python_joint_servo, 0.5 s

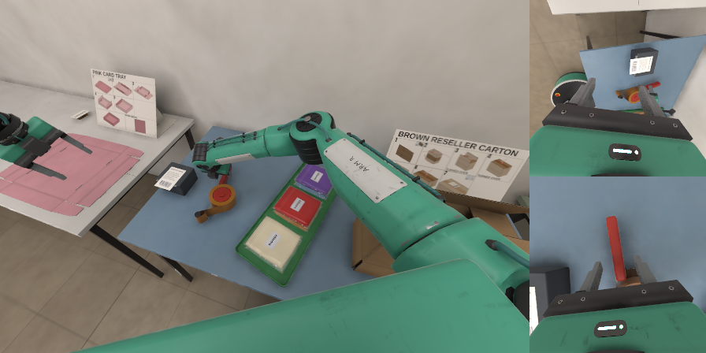R joints 83 -4 -116 59 70 -65 96, 721 55 69, 39 -16 -91, -37 -93 0, 60. L joints 121 66 -124 93 -68 68 66, 618 434 315, 18 -25 -95, 69 -65 30, 81. Torso joints 671. Base. Head -11 49. Camera 133 -13 699, 64 -13 -75, -20 -98 0
right.servo_j([1.456, -0.071, -2.026, 1.028, 1.226, -1.133, 1.680])
right.gripper.move(0.060)
left.servo_j([2.109, 1.153, -2.170, 1.627, -1.194, 1.194, 1.160])
left.gripper.move(0.081)
torso.move(0.671)
base.move(0.000, 0.000, 0.000)
head.move(-0.200, 0.849)

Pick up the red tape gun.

right.servo_j([1.377, -0.102, -2.049, 0.941, 1.191, -1.087, 1.678])
